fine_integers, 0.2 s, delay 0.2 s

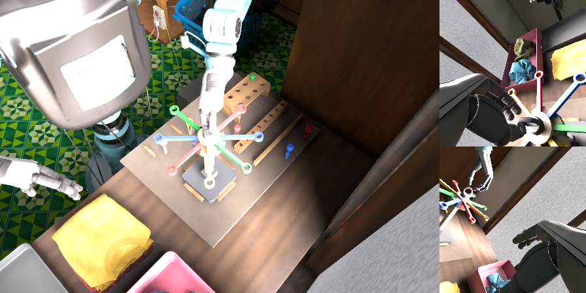R 447 -282 353, 26 22 -94, 72 61 34, 96, tips 15 -12 123, 21 106 124, 4 106 125. L 515 86 323, 0 1 -100, -65 76 1, 16, tips 14 -32 124, 21 -62 125, 4 -63 125. Base. Camera 879 -238 991, -37 37 -85, 68 73 2
44721,-28235,35252,12469,26815,4687,9600,1504,-1202,12308,2120,10564,12425,408,10634,12532,51483,8647,32258,-10770,29445,214,1580,1410,-3169,12377,2100,-6203,12509,393,-6294,12533,0,0,0

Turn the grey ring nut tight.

44741,-28245,35311,12465,26810,4687,9600,1500,-1198,12309,2123,10560,12426,403,10630,12534,51267,8646,32316,-21214,23181,75,1636,1471,-3131,12376,2096,-6163,12525,395,-6312,12540,5,2,1
